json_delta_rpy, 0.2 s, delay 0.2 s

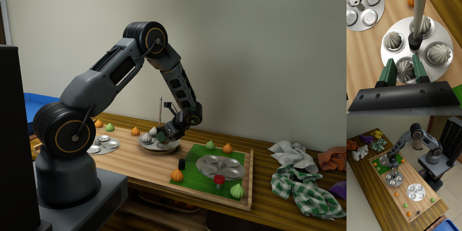R 505 -87 85, 20 67 -71, 96 -29 0, 37. Base. Camera -344 -404 466, 91 30 -30, 33 -94 7

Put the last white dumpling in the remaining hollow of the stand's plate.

{"arm": {"position": {"x": 1.1, "y": -0.2, "z": -3.9}, "grip": 0.38}}
